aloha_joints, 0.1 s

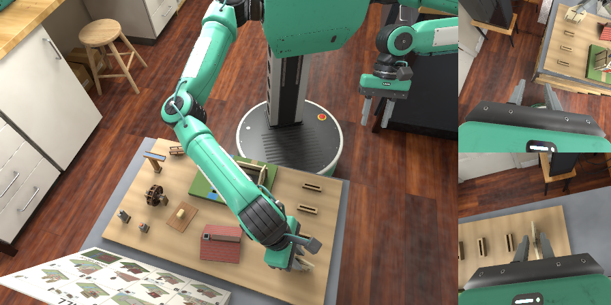R joints 74 29 -67 61 -94 75 -38, 795 -195 84, 19 39 -90, 90 -43 0, 24. L joints 95 39 -91 133 -117 81 77, 494 78 186, 50 -19 -85, -34 -94 0, 40. Torso joints 528. Camera 987 -314 848, -57 -1 -82, 11 99 -9
[1.664, 0.682, -1.581, 2.326, -2.036, 1.410, 1.347, 0.36, 1.285, 0.512, -1.165, 1.059, -1.645, 1.306, -0.668, 0.22, 0.528]

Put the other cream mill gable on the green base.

[1.664, 0.682, -1.581, 2.326, -2.036, 1.410, 1.347, 0.37, 1.286, 0.513, -1.165, 1.059, -1.644, 1.309, -0.668, 0.00, 0.528]
